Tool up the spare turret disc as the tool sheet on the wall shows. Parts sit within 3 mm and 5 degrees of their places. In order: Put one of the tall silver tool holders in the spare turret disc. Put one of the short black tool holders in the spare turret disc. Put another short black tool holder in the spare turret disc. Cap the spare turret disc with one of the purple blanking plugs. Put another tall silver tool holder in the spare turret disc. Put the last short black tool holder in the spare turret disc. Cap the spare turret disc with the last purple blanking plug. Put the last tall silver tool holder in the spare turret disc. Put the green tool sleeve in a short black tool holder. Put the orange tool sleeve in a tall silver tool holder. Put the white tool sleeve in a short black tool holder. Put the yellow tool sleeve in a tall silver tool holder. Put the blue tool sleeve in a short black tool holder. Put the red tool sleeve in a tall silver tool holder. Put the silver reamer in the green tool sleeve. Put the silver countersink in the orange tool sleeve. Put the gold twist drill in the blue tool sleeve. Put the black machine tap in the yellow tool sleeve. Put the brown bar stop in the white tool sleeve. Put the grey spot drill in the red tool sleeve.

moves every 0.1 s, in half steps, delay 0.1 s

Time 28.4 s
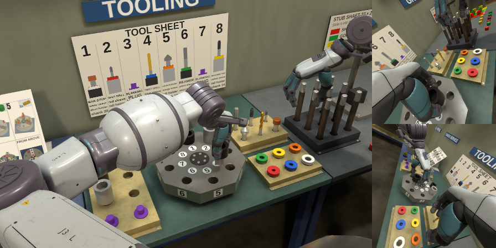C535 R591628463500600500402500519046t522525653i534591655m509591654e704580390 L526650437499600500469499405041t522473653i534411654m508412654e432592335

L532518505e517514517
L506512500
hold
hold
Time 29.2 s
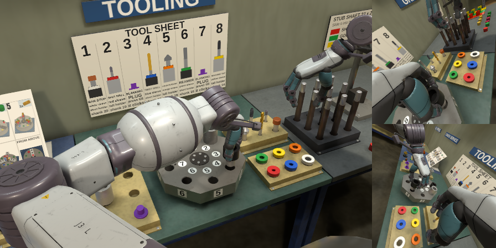C535 R591628463500600500402500519046t522525653i534591655m509591654e704580390 L531656438500600501469500405041t522473653i534411654m508412654e435595338

L500534500
L499538498
L500538500500500500500
L500528500e502508499
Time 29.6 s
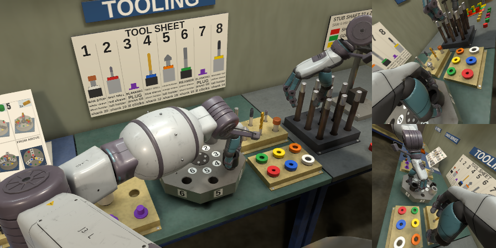C535 R590628463500600500402500519046t522525653i534591655m509591654e704580390 L530663438500600500469500405041t522473653i534411654m508412654e436600337

L500520500t501476494i498512498m500511497
L500510500t500492498i499504499m500504499
Lt501500500i500499500m500499500
L500506500t500501500
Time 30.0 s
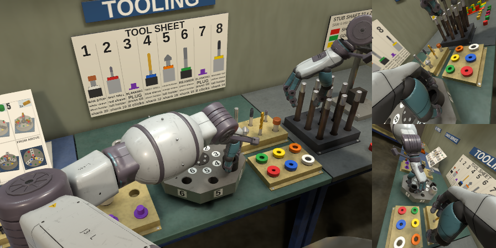C535 R591628463500600500402500519046t522525653i534591655m509591654e704580390 L530666438500600501469500405044t522474653i534410654m508411654e436600337

Li500499500m500499500
Lt500501500
Lt500502500i500497500m500497500
Lt500506500i500494500m500494500
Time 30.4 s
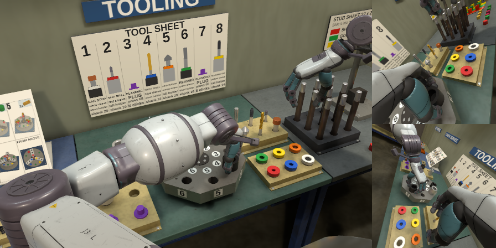C535 R591628463500600500402500519046t522525653i534591655m509591654e704581390 L530667438500600500469500405048t522476653i534408654m508409654e436601337

Lt500505500m501494500
L500482500t500503500i499498500m501497500
L499460498
L495430498t500499500
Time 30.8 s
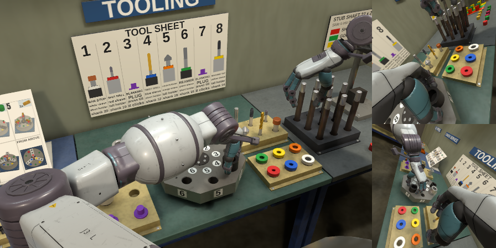C535 R590628463500600500402500519046t522525653i534591655m509591654e704580390 L530663438500600501469500405057t521481653i534404654m509404654e435599337

L486412492t500498500i500501500m500501500e483450495
L463414480t500495500i500504500m500505500e468446476
L435434462t500492500i500507500m500508500e451456448
L410468452t500490500i500510500m500510500e440476424
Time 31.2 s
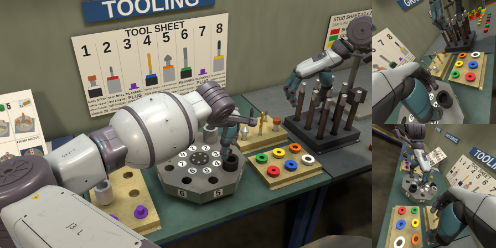C535 R591628463500600500402500519046t522525653i534591655m509591654e704580390 L523647434499600501469500405048t522476653i533408654m509408654e429590332

L400490449t500490500i500511500m500510500e440486413
L398514448t500491500i500505500m500505500e445496407
L400522447498502501500t500498500i500504500m500505500e450498405
L400528447t500498500i500503500e457498407
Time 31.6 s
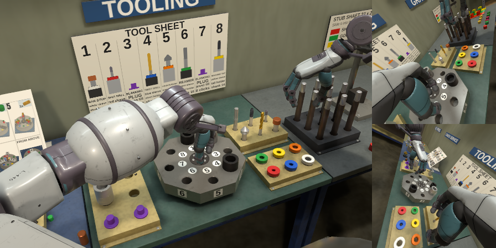C535 R590628463500600500402500519046t522525653i534591655m509591654e704580390 L503648423499600501468501405028t522466653i533417655m509418655e417588313

L402528447t500497499m500503499e460498404
L400528447t500501500i500501500m500501500e465496404
L400526447t500499500i500501500e470494407
L400526449t500493499i500504499m500504499e474494407
